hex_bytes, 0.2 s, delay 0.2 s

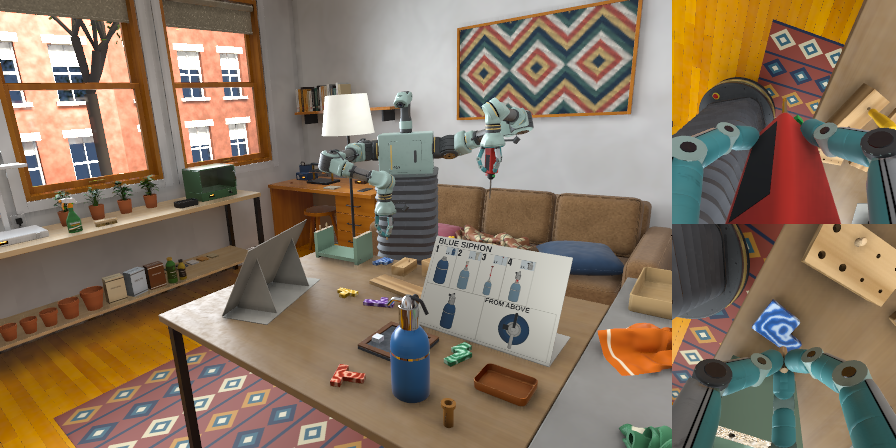R 190 561 1886, 0 100 -1, -63 -1 -77, 3, tips 0 -10 146, 8 5 146, -9 5 146. L 628 287 1800, 1 100 0, 10 0 -100, 38, tips 0 24 144, 18 -21 144, -30 -3 144. Base. Camera 705, -2 26 97, 100 7 0

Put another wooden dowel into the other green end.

648804773800800800FFF800800800800800800800800800800800800800800800D668008068148008008008018097EE800800800
